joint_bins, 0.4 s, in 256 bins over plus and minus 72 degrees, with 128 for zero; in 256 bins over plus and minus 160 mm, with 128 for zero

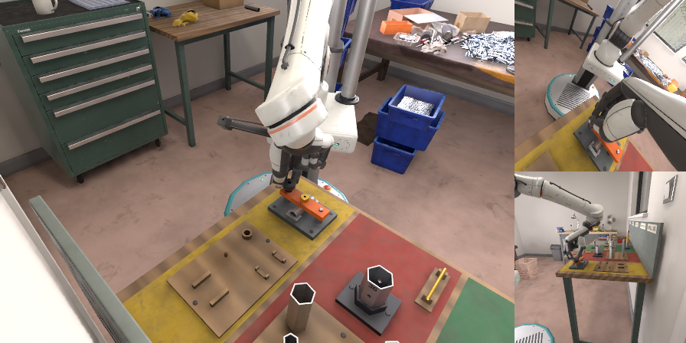R joints 2 33 79 -45 134 139, 542 -16 70, -2 -1 -100, -98 18 2, 4, tips 37 59 172, 34 79 176, 8 89 179, -15 61 80, -31 59 72. Torso joints 430. Base. Camera 1096 -1 556, -76 -12 -64, -17 99 2

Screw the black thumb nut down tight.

122 126 130 114 129 107 19 129 120 130 129 134 129 127 135 129 128 128 128 128 128 128 128 128 128 128
